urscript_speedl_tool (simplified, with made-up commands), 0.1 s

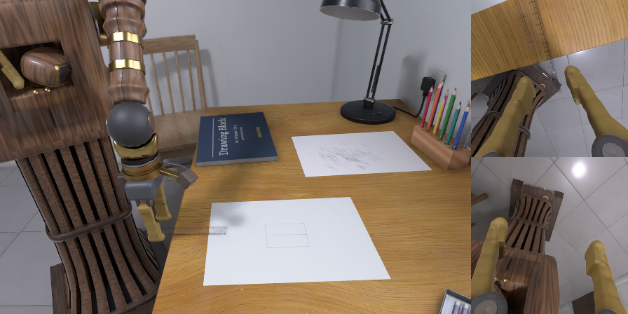R -440 150 524, 0 100 0, -87 0 -49, 100. L -170 414 468, 4 100 0, -4 0 -100, 40. Camera 437, -3 51 86, 100 6 0

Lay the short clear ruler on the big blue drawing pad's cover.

right: speedl(in_tool([0.000, 0.000, 0.000, 0.00, 0.00, 0.00]), a=5)
right: rq_move(0)
left: speedl(in_tool([-0.001, -0.004, 0.055, 0.00, 0.00, 0.00]), a=5)
left: rq_move(137)
